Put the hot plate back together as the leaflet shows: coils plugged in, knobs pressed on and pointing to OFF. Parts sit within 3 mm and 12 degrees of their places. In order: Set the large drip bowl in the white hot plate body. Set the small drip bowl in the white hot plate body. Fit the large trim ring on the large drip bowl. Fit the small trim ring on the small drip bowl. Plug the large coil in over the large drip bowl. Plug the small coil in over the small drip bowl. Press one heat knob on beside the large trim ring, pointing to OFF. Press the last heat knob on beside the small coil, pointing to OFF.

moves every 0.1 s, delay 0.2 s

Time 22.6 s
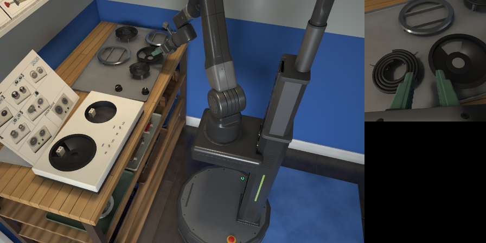C548 R465726578429563531543504590030e527609510

R518501546504511501500
R514501535503509501500
R509500522502506500500
R505500510
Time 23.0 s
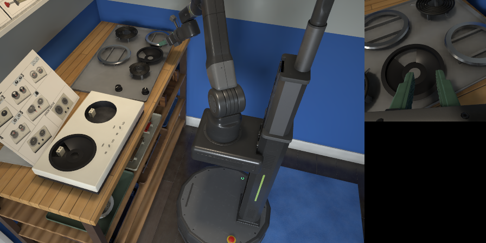C548 R473726601435560547559501581030e529614519

hold
hold
hold
hold
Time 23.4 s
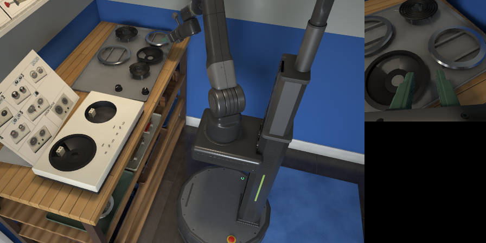C548 R476726608438559551563500578030e530615521

hold
R501501497
R501501496
R501501497
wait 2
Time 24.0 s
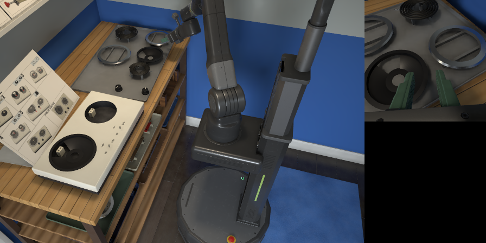C548 R476726607438559551563499578030e530615521

R496508502500500501500
R491516506
R486524511
R483527513
R484526512
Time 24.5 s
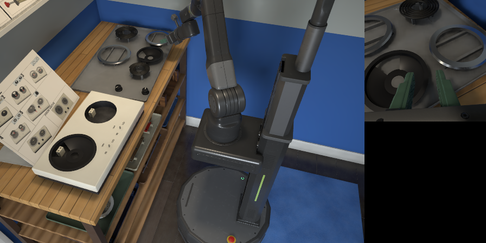C548 R473730609437559551563500578030e528618524

R487522508
R493517504
R497514502
R498512501
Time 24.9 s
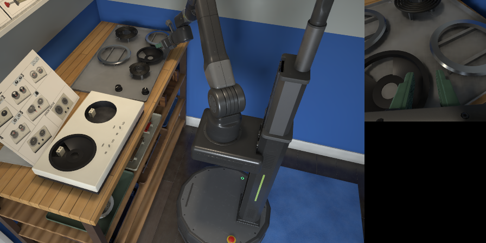C548 R466741615437559551563500578030e523627533

R499511501
R500507499
hold
hold
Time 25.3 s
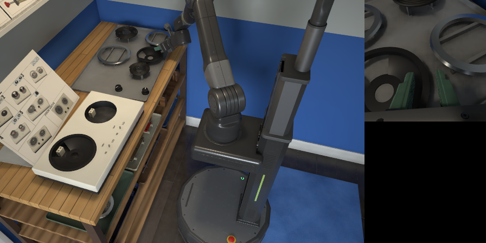C548 R464746616437559551563500578030e522631537

hold
R501501499500500500470
hold
hold
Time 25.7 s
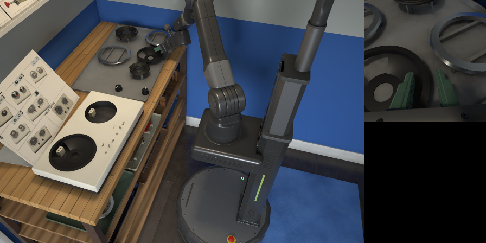C548 R464747616437558551563500578030e521632537

hold
hold
hold
hold
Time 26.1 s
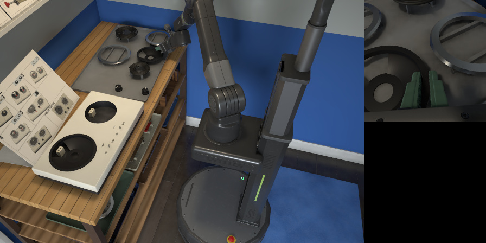C548 R464747616437559551563500578008e521632537

hold
R502491498
R502480497
R500468495
R498462492
